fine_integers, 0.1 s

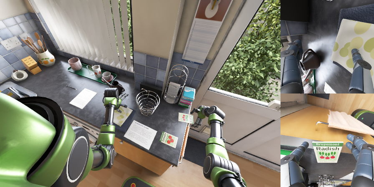R 704 -150 7, -5 23 -97, -96 -30 -2, 100, tips 0 -59 145, 12 58 146, -12 58 147. L 565 398 80, 66 0 -75, -75 0 -66, 126, tips 0 75 145, 12 -74 147, -12 -74 147. Camera 106 33 857, 59 28 -76, 42 -91 0
70406,-14964,701,-23948,17610,2696,9992,0,-5901,14511,1151,5818,14621,-1152,5784,14659,56539,39801,7998,-18029,17998,-6784,12610,0,7539,14536,1152,-7407,14654,-1151,-7407,14654

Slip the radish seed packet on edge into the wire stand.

70465,-14865,724,-23950,17606,2694,10037,0,-5931,14506,1151,5896,14605,-1152,5823,14653,56533,39809,8003,-18032,17997,-6792,12610,0,7519,14542,1151,-7410,14652,-1152,-7410,14652
